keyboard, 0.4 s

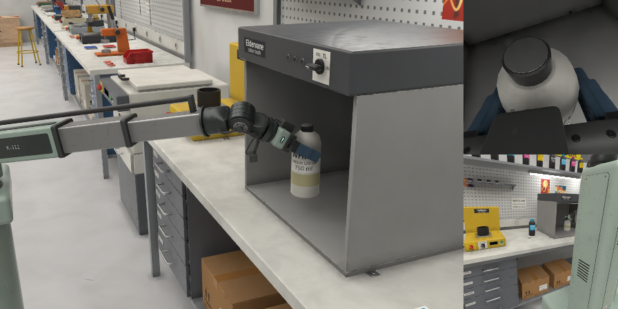R 206 471 1409, 84 50 19, 22 0 -97, 84. Camera 662, 0 32 95, 100 1 0

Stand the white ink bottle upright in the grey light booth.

> d70 f23 s14 e3 x10
